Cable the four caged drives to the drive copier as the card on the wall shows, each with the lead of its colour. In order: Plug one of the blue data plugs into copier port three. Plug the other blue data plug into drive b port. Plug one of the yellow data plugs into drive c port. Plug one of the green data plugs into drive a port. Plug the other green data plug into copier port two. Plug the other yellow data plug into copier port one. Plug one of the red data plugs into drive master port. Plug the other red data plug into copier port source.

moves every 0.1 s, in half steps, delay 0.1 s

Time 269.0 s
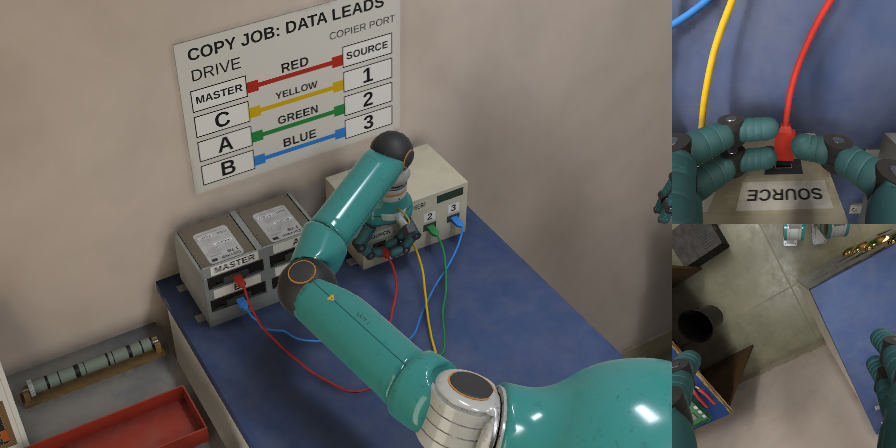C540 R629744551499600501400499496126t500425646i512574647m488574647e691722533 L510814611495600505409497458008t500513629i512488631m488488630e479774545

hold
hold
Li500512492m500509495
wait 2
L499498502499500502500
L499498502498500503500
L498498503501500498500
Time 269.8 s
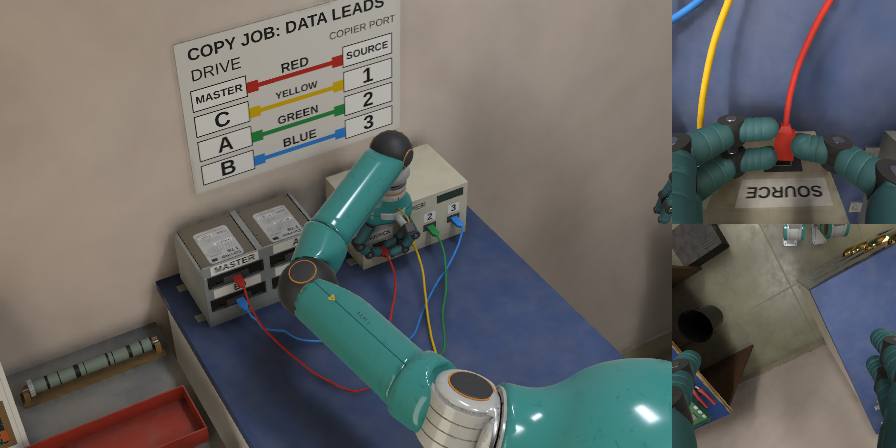C540 R629744551499600501400499496126t500425646i512574647m488574647e691722533 L510814612495600504409497458008t500513629i512488631m488488630e479774545

L497498505503502495500
L497500505502502501500
L497500505499502506500
L497500505500502504500
L497500505503502499500
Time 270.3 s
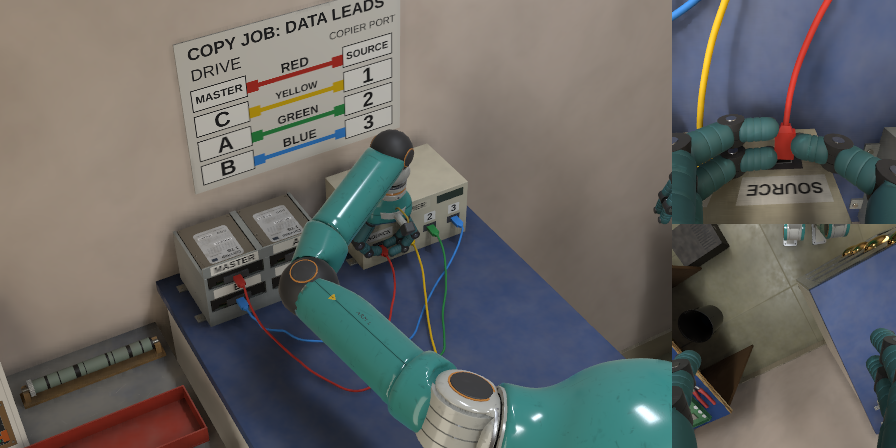C540 R629744551499600501400499496126t500425646i512574647m488574647e691722532 L510814612494600505409496460008t500513629i512488630m488488630e479774546

L497500505
hold
hold
L497502505502502497500
L497502505505506496500
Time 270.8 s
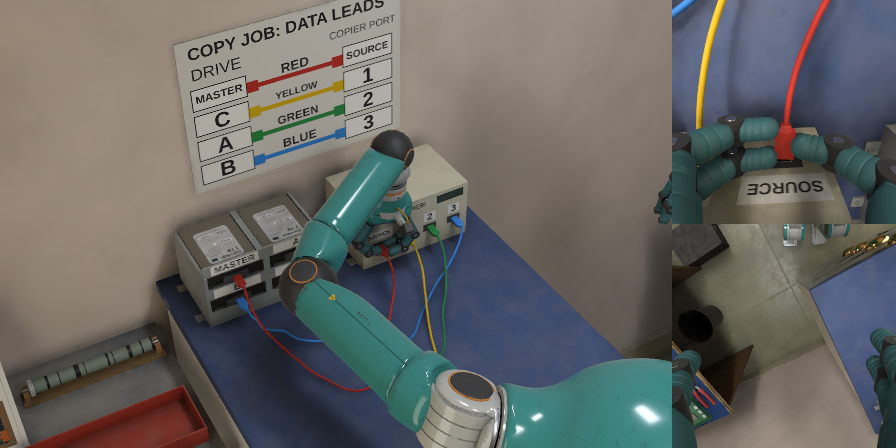C540 R629744551499600501400499496126t500425646i512574647m488574647e691722533 L510814612494600506408497460008t500514629i512488630m488488630e479774545

L496502507503506502500
L496502507500504507500
hold
L497500505499502502500
hold
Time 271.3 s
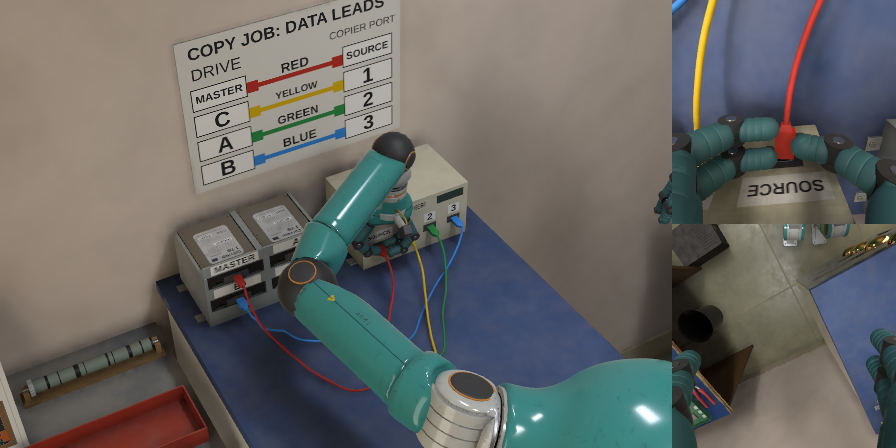C540 R629744551499600501400499496126t500425646i512574647m488574647e691722533 L510814612492599508407496464008t500514629i512488630m488488630e479774545

hold
Lt500490494i500510494m500506497
L499502502t500497498i500503498m500502499
L500504500503504495500t500501500i500499500m500499500
L500506496505508491500t500502500i500498500m500498500
L502506492505508491500t500504500i500496500m500496500
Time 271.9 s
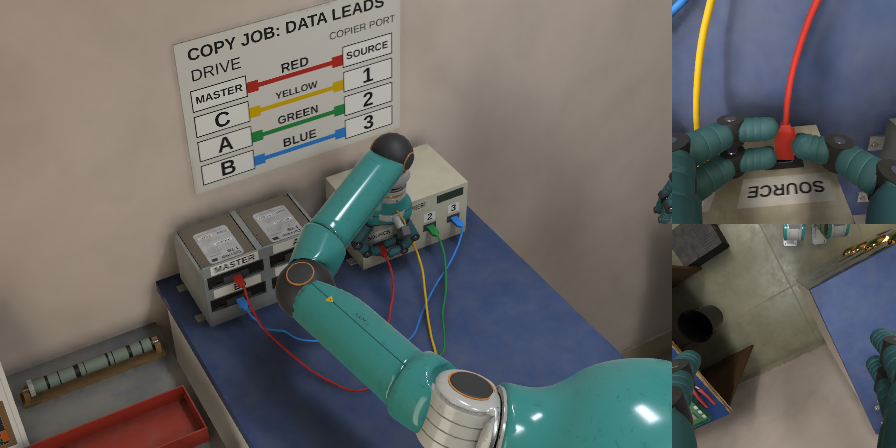C540 R629744551499600501400499496126t500425646i512574647m488574647e691722533 L510814612495599509406498467010t500515629i512488631m488487630e478775544

L503506490503508490500
L504504493
L501502498501502498500
Li500499500
L500500500
Lt500495501i500504500m500503501
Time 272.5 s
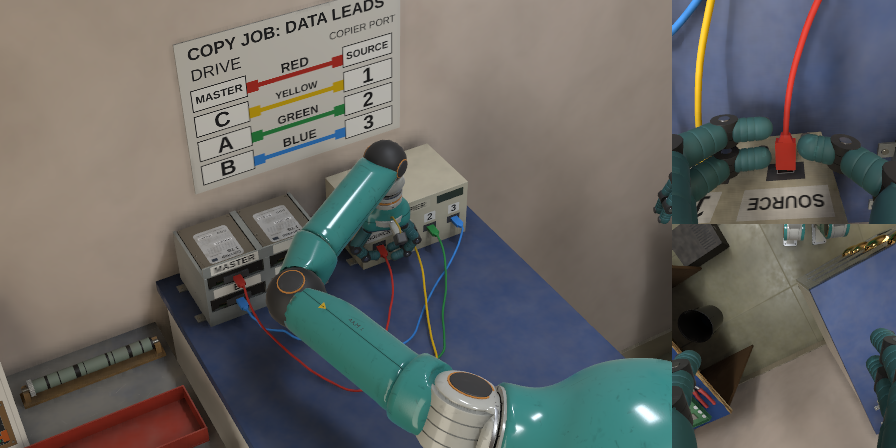C540 R629744551499600501400499496126t500425646i512574647m488574647e691722533 L510815611500599512404503471017t500518629i512484631m488484630e474776541

Li500505500m500504501
Li500505500m500504500
L502500501t500501500i500505500m500505500
Li500505500m500500499
Li500505500
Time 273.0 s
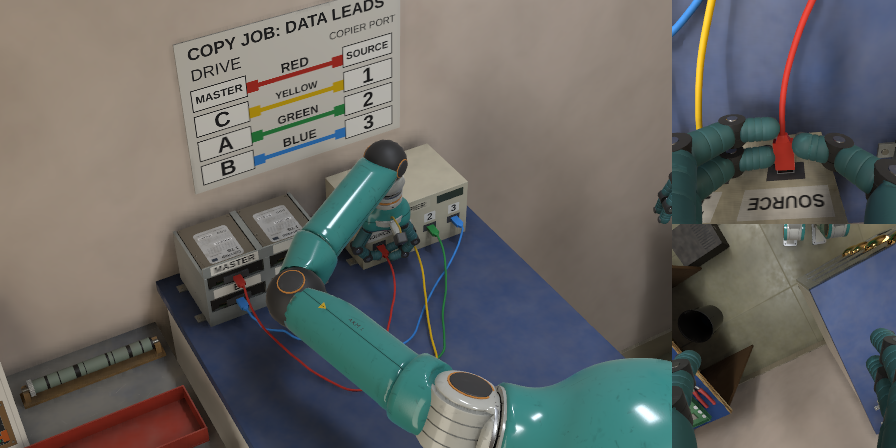C540 R629744551499600501400499496126t500425646i512574647m488574647e691722533 L510815611500599512404503471009t500514630i512489631m488487631e474776541

Li500505500
L500500500497500498500i500505500
L502500501i500506500
L505496503496500500500i500506499
L504494505t500495498i500503498m500502500
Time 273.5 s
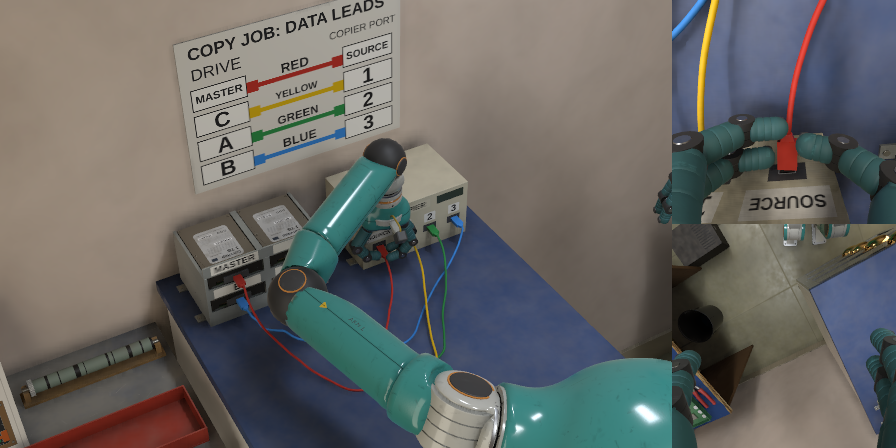C540 R629744551499600501400500496126t500425646i512574647m488574647e691722533 L511815611501600510404504471009t500517630i512495632m488487630e475776542

L503496506t500489495i500506495m500506498
L499498509t500484491i500510492m500510495
L500500512t500484490i500512492m500510495
L501500514t500485491
L498500515
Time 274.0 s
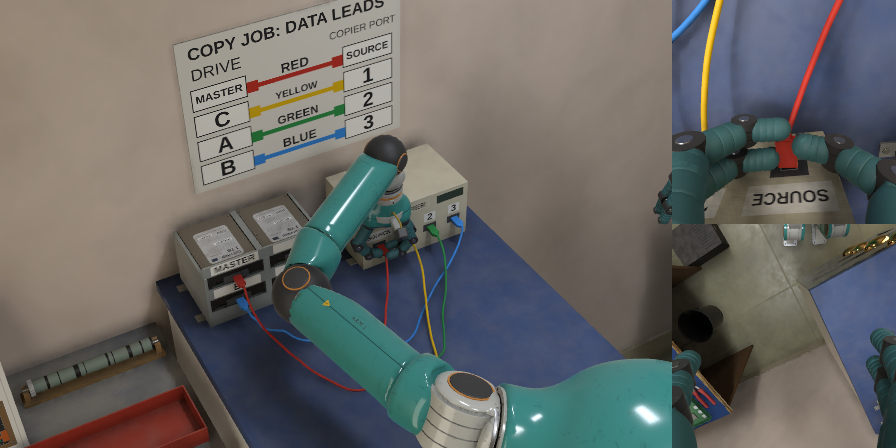C540 R629744551499600501400500496126t500425646i512574647m488574647e691722533 L511815611500600508404503471004t500514629i512496630m488490629e477776543

L494498515
L492500514
L492500514i500511493m500509495
Lm500510495
hold
